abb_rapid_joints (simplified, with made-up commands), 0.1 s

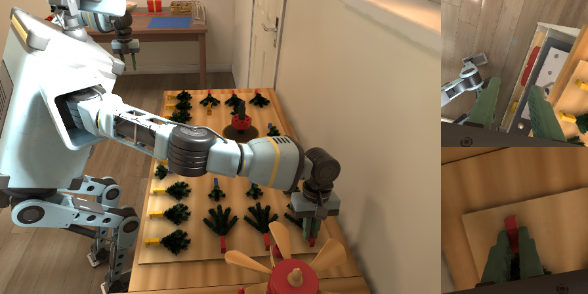R joints 123 73 -108 47 -90 79 96, 429 -768 40, -11 -18 -98, -85 53 -1, 11. L joints 139 65 -93 133 -76 94 131, 378 267 175, -1 0 -100, 89 -46 -1, 34. Torso joints 336. Base. Camera -53 -1013 700, 47 64 -61, 80 -59 0
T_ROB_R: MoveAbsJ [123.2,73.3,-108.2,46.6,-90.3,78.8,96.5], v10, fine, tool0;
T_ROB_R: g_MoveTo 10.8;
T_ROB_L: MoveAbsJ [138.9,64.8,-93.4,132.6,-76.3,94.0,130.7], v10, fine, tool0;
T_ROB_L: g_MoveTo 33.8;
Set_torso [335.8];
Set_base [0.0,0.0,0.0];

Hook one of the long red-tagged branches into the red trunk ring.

T_ROB_R: MoveAbsJ [128.3,75.5,-107.0,51.4,-94.2,83.3,95.8], v300, fine, tool0;
T_ROB_R: g_MoveTo 0.0;
T_ROB_L: MoveAbsJ [138.9,64.9,-93.4,132.7,-76.3,94.0,130.7], v10, fine, tool0;
